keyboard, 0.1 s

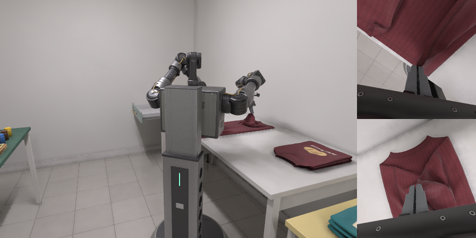R 609 476 1903, 37 90 22, 25 13 -96, 2. L 156 519 1676, 0 100 0, 71 0 -70, 2. Base. Camera 1440, 0 27 96, 100 1 0

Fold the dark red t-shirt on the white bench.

R> a3 f11 w8 i1 x2 L> a2 f5 w5 q2 x2
